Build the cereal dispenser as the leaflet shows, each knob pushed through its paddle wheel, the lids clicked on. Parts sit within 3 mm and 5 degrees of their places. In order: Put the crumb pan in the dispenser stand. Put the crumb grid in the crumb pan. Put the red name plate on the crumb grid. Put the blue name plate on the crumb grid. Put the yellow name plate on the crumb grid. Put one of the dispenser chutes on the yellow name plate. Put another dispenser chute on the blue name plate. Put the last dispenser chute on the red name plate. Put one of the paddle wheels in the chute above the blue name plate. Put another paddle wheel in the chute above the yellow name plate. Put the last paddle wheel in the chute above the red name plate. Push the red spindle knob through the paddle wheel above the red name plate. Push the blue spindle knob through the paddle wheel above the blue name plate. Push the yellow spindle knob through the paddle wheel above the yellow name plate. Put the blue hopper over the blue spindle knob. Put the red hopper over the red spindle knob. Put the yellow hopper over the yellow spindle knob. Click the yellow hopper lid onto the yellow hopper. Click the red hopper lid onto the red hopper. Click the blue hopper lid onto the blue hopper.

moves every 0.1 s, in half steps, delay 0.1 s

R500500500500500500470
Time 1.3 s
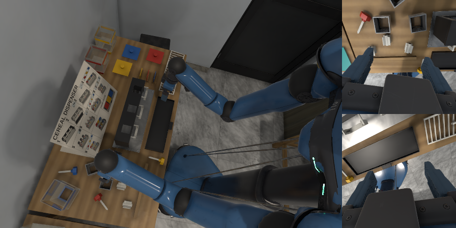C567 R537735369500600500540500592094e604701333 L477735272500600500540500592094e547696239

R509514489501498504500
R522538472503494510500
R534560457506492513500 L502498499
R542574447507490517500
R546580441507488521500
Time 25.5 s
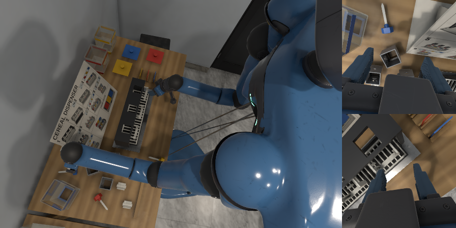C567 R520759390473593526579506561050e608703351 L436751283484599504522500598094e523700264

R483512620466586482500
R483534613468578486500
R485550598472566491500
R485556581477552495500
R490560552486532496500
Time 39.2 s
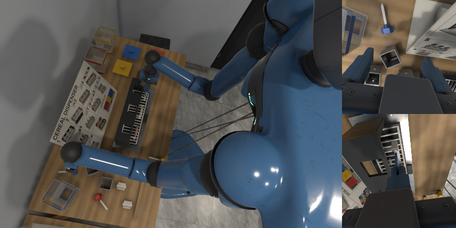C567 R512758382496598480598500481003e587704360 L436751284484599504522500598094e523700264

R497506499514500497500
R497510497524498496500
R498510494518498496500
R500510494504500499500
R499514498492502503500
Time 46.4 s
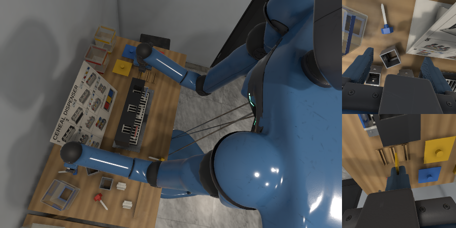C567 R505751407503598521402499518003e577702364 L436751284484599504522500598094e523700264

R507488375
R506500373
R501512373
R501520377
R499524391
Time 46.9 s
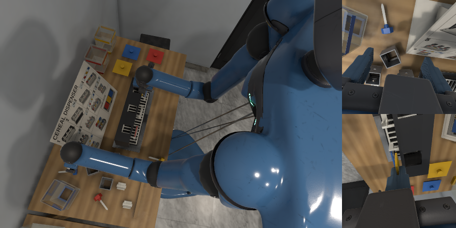C567 R507748373503598521402499518003e583703357 L436751284484599504522500598094e523700264

R499528410
R499536441
R498542469
R500528487
hold
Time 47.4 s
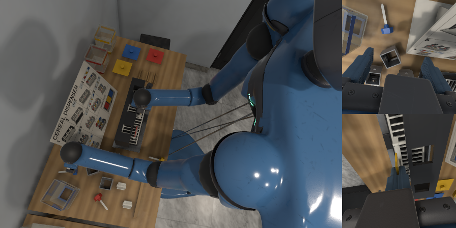C567 R506758353504598520402500518003e583703354 L436751284484599504522500598094e523700264

hold
R500500500
R500502500498502501500
R498504501488502502500
R496508501477500501500
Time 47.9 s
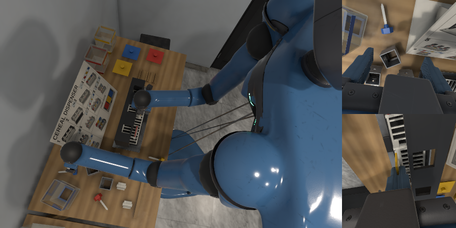C567 R506758352503598520402500519003e583703354 L436751284484599504522500598094e523700264

R497510505484500501500
R500510506
R503514501506500500500
R501520497514500497500
R501524496516500497500
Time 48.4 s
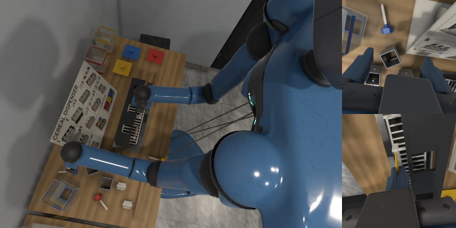C567 R506762353503599512402500519003e583703355 L436751284484599504522500598094e523700264

R499524498512500498500
R499520498508500499500
R500516500
hold
hold
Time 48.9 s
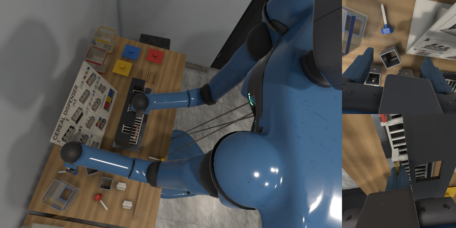C567 R506767353504598520402500519003e582703354 L436751284484599504522500598094e523700264

R500500500500500500511 L502498499500500500476
hold
L500500500
hold
hold
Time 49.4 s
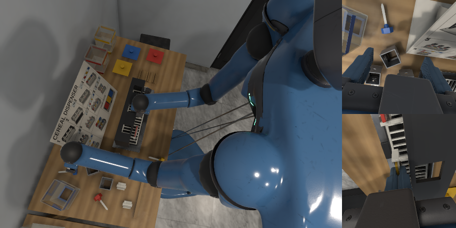C567 R506767353504598520402500519014e582703354 L436751284484599504522500598083e523700264

hold
hold
hold
R501494497
R500470494
R498448494500502500500
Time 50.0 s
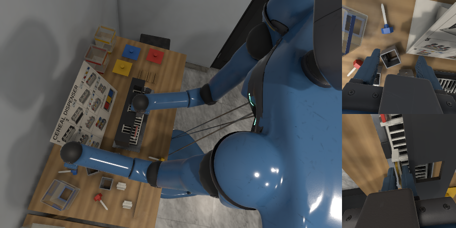C567 R506767352504598520402500519014e582703354 L436751284484599504522500598070e523700264

R498450513497510499500
R499462540494522500500
R497468573488538502500
R496472601486554503500
R490484615485572505500
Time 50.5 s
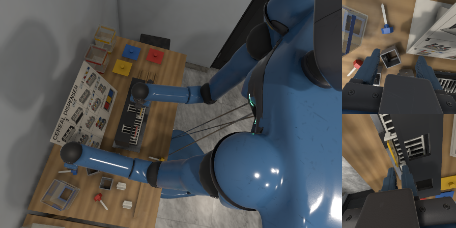C567 R505755360507599514407501536014e581703356 L436751283484599504522500598070e523700264

R488498620485586507500
R490508621488594508500
R492516621491598511500
R493530618495600516500
R495544616500600519500
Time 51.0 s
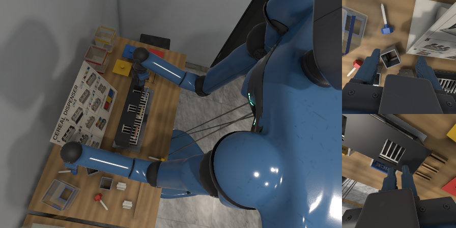C567 R502756397500600495471505596014e574701366 L436751284484599504522500598070e523700264

R492564608506600517500
R493578597510594516500
R494570576512578511500
R497552554511556507500
R498528526508530504500
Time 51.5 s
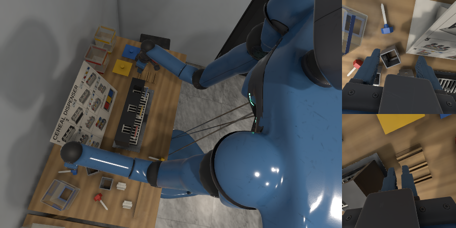C567 R501772421487599505548502588014e572700372 L436750284484599504522500598070e523700264

R498508507503510503500
hold
hold
L515516493499530496500
L527532487495564491500
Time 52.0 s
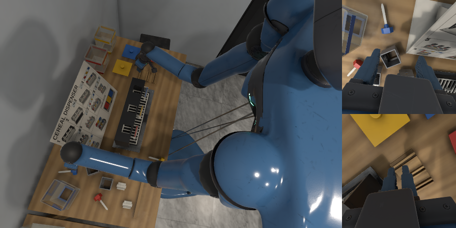C567 R501775425486598510559501581014e572700373 L436751284484599504522500598070e523700264

L538542481492584488500
L541548478489592487500
L537548479490584489500
L530546482491570492500
L520552489492546496500
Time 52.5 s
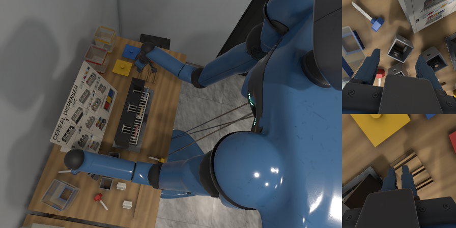C567 R501775425486598510559500581014e572700373 L446763278498600503586500551070e526701262

L511554494495524497500
L505534496497510499500
hold
L500498500
hold
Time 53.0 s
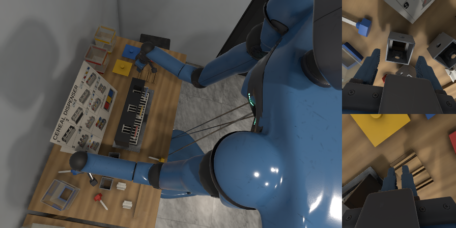C567 R501776425486598510559501581014e572700373 L448773277500600500593500536070e526701262

hold
hold
L500518500500502500500
L500536500
L500536500
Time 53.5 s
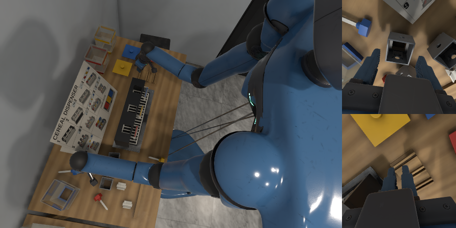C567 R501775425486598510559501581014e572700373 L448774277500600500594500535070e525701263

L500530500501500502500
L502528499
L502526499
L500516500
hold
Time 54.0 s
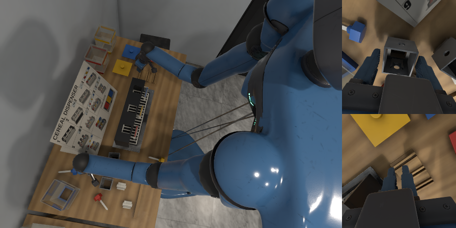C567 R501775425486598510559501581014e572700373 L448783277500600500594500535070e523700263

hold
hold
L502498499500500500460
L502498499500500500460
L500500500500500500460
hold
